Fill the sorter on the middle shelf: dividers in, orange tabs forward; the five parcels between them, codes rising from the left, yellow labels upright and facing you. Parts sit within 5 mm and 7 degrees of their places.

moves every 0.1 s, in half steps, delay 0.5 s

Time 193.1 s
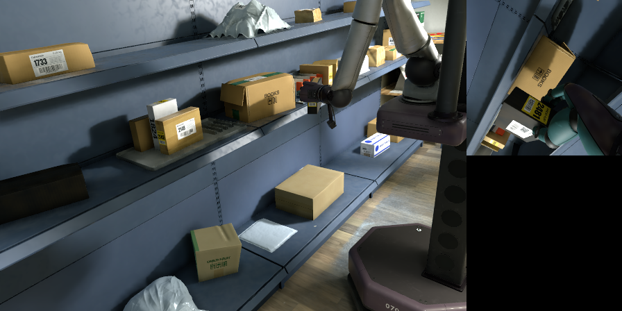C523 R573584600531512594405501531031t516522624i525569626m505569625r490543556l478542551e609490532

B499468500
B499474500
B499480500
B499487500
B500494500
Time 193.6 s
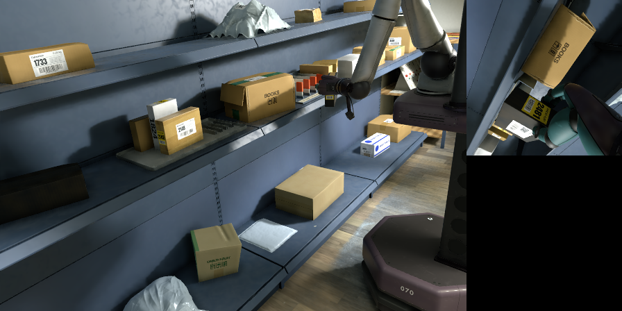C523 R592584618531512594405501531031t516522624i525569626m505569625r490543556l478542551e628490549

hold
hold
hold
hold
hold
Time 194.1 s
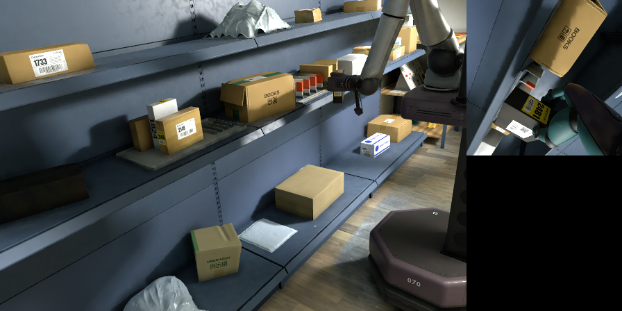C523 R601584626531512594405501531031t516522624i525569626m505569625r490543556l478542551e635490555

R505502508493498502500
R509506516483494505500
R517512530469490510500
R522516540457486512500
R525520548448482513500
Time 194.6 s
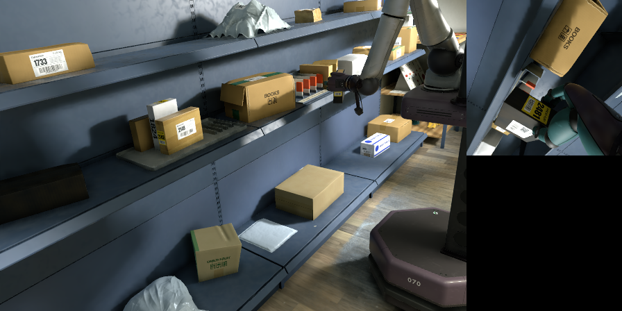C523 R601584626531512594405501531031t516522624i525569626m505569625r490543556l478542551e635490555

R529524553444480514500
R531524554443478511500
R535524555443476509500
R537520550451474506500
R539518544458474504500
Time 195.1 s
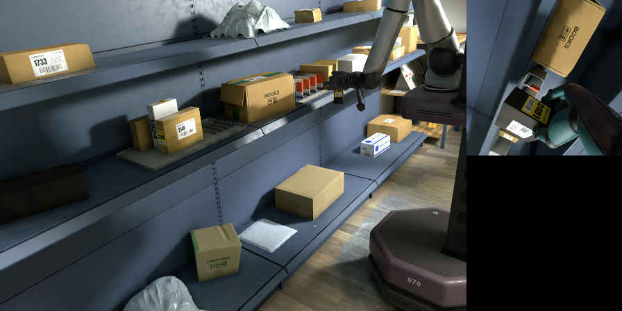C523 R602586630525530592403501526031t516522624i525569626m505569625r490543556l478542551e642483564

R539516538465474502500
R543516533472472500500
R549516529479468499500
R555518524484464498500
R565520520490456498500e524504562
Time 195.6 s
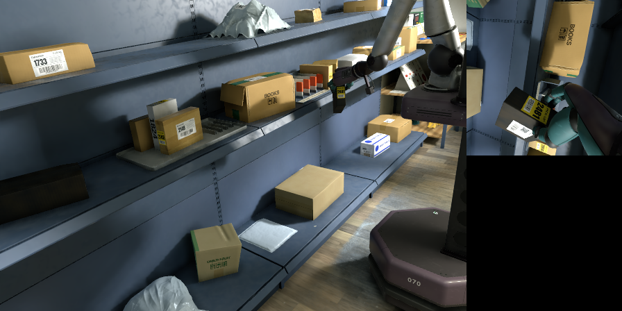C523 R607593641508564577400500509031t516522624i525569626m505568625r490543556l478542551e658475579

R577524516496448499500e521508571
R583518511504444499500e516512572
R580506508513444505500
R565484513520450509500
R549464522527458514500
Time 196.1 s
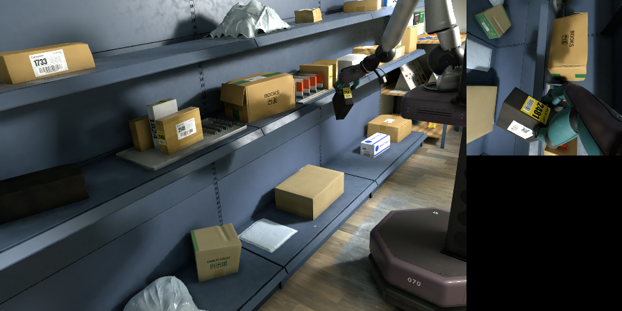C523 R616597647493576565401500488031t516522625i525568626m505568625r490543556l478542551e664475590

R533440538536466519500
R519420552544472525500t505539485i496477493
R512414562547476530500
R508420567548476532500
R504442570543478533500
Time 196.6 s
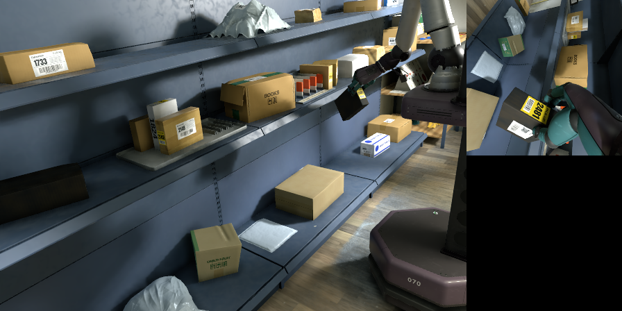C523 R629598650468571563411500454031t516522625i525568626m505568625r490543556l478542551e668476602

R503468573540478532500
R497500578534478529500t502539485m501482492
R494524581530478528500
R492532574523480523500
R494530557518484520500
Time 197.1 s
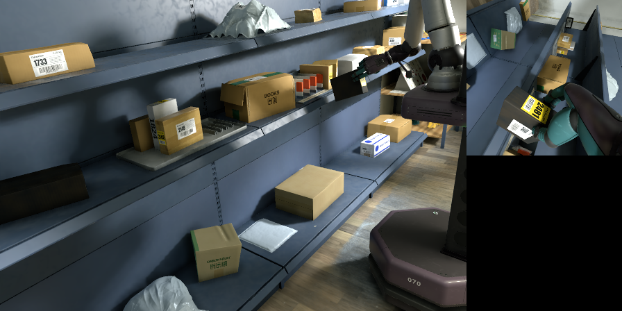C523 R632582661445544571421501438031t517522625i523569626m505568625r490543556l478542551e671478607

R498518535512490513500
hold
R501502504
R500500500t501539485m499483492
R500500500501500503500
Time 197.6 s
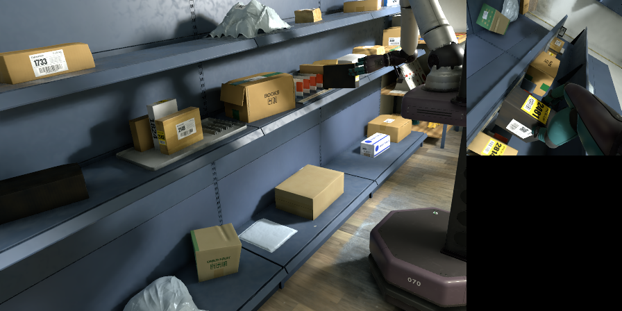C523 R630582676429517568431502427031t517522625i523569626m507568625r490543556l478542551e668491631

hold
hold
R501498498
hold
hold
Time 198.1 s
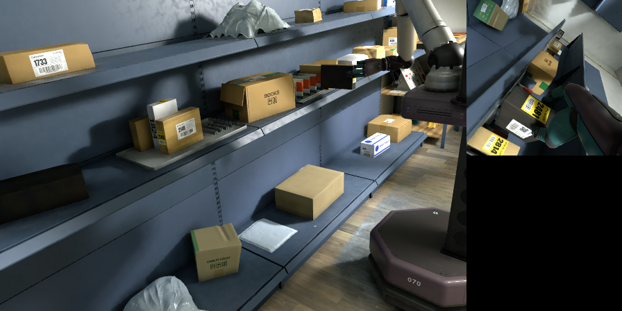C523 R630584679426511566434502425031t517522625i523569626m507568625r490543556l478542551e668495635

R499498496
hold
hold
R499498497
hold
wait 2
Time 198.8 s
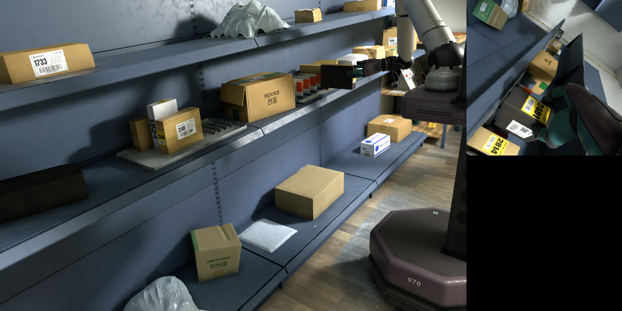C523 R630584679426511566434501425031t516522625i523568626m508568625r490543556l478542551e668495635

R495498502
R488498509
R481498512
R477498517
R470502523
R462508533
R455514541503500499500
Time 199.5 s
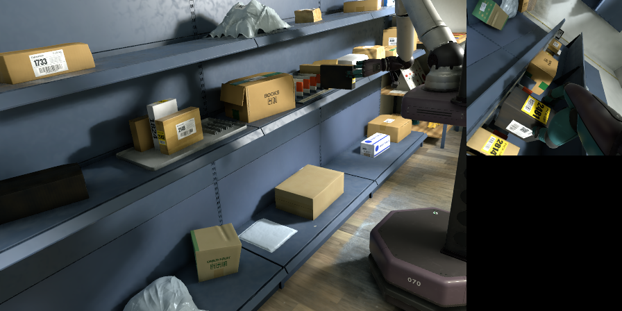C523 R629584680426511566434501425031t516522625i523568626m508568625r490543556l478542551e668495635

R447520547
R444520550
R440518553
R441512551
R447508547
